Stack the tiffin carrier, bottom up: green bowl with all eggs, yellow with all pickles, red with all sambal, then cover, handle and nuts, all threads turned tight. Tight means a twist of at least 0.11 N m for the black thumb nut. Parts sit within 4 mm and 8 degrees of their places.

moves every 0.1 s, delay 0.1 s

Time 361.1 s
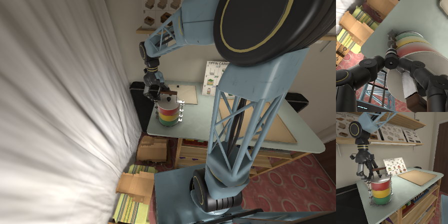C548 R483622392500600499584500555020t500476676i530600675m500520677r470599675e539510301

R499499503501496500500t500505498m500494498
R499499503502490500500t500501500m500498500
R499499503501477500500t500499500m500501500e505500502
R500499502500465500500
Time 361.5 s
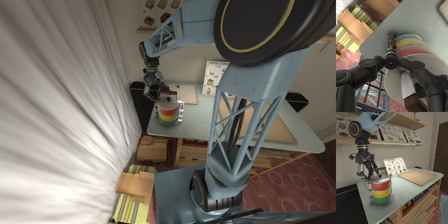C548 R482621393500600501578500563022t500475676i530600675m500520677r470599675e539510301

R501500501500458500500t500499500m500501500
R500500500500456500500m500502500
R500499499500456499500
R500500501500456499500
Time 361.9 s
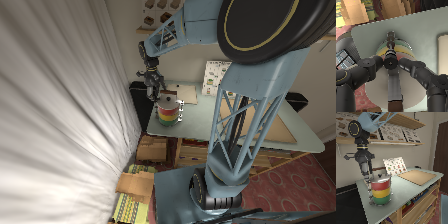C548 R482621393500600500529500596025t500473676i530600675m500522677r470599675e541510303

R500500500500456500500t500500499
R500500500500457500500
R500500500500457500500
R499500499500457500500
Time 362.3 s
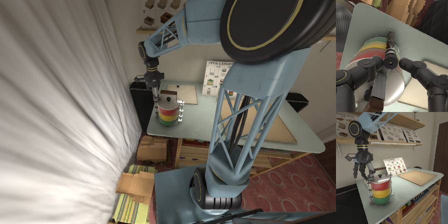C548 R482621393500600501467499594026t500473675i530600675m500522677r470599675e542510303

R500500499500462500500
R500500500500477499500
R500500500i500510494m500501500r500510494
R500500500i500513492r500513492
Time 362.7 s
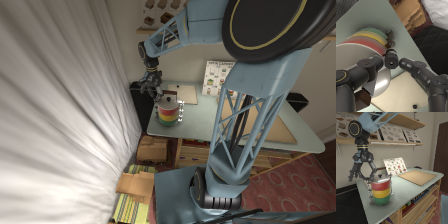C548 R482621393500600501429500571026t500473675i530600675m500522677r470600675e543510304

hold
R501500500499502501500t500501501i500518486m500499501r500518486
R500500501499506501500t500503501m500497501
R500500501499513501500t500504501m500496501
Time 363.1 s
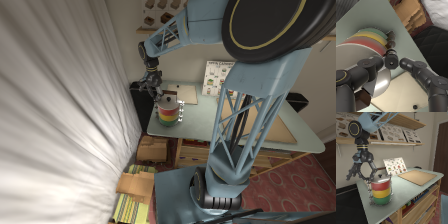C548 R482621393500600500431500572026t500474676i530618663m500523678r470617663e543510304

R500500500499526500500t500505500
R500500500500537500500t500502499i500501499m500497499r500501499
R500500500500543500500t500504498i500496503m500493497r500496503
R500500500500543500500t500507497i500493506m500489495r500493506e499500499
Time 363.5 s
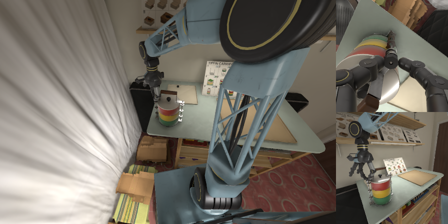C548 R482621393500600500466500594022t500475676i530624657m500520678r470624657e542510304

R500500500500543500500i500492506r500492506
R500500500500543500500t500508497i500492506m500489496r500492506
R499499500500543500500i500492506r500492506
R500499500500543500500i500492505r500492505
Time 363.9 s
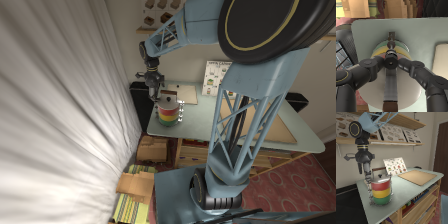C548 R482622393500600500527500596020t500476676i530615664m500519677r470615664e541510303

R500499500500543500500i500492505r500492505
R499499501500543500500i500492505r500492505
R499499501500535500500i500492505r500492504
R500499501500519500500t500508498i500492505r500492504
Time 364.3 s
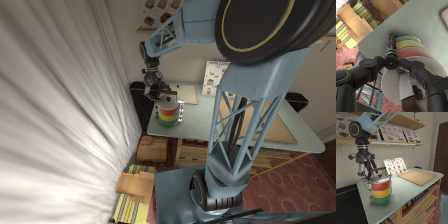C548 R482622393500600499578501563020t500476675i530605671m500519677r470605671e540510302

Ri500491504r500493504
hold
Ri500495502r500496503
R500499502501498500500t500504498i500501500m500494498r500498501
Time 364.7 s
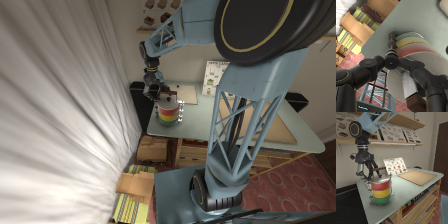C548 R482622392499600499584501554020t500476676i530595676m500519678r470598675e539510302

R500499502501494499500t500501500i500503499m500499500r500502499
R500499502501484499500t500499500m500501500
R500499501501470499500
R500499501500460500500t500499500m500501500r500501499
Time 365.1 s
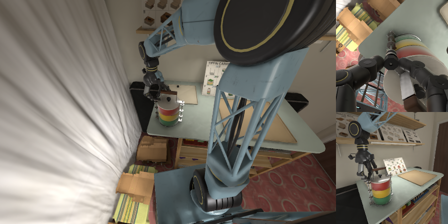C548 R482621393500600500575499567022t500475676i530598675m500520678r470598674e540510302

R500499500500457500500t500499500m500502500
R500500501500457500500t500498500m500502500
R501500500500457500500t500499499
R501500500499456500500e506501505
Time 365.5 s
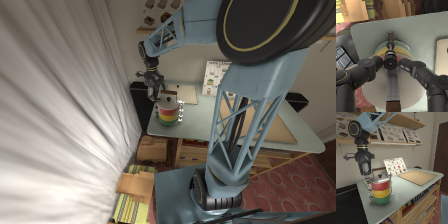C548 R482621393500600501522499597026t500472676i530598675m500522678r470599674e541510302

R500500500499456499500i500504498m500501500r500503498
R500500500500457499500t500501500i500514492m500502500r500513493
R499500499500457500500i500516490r500517490
R500500499500457500500i500514491
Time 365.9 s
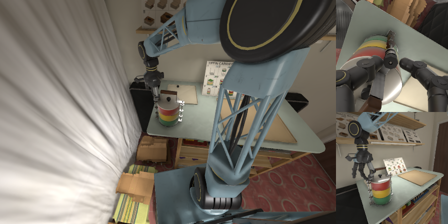C548 R482621393501600501460500592028t500472675i530606671m500523678r470607670e542510304

R500500500500468500500i500510493r500510493
R500500500500485500500i500509494r500508494
Ri500507494r500507495
hold
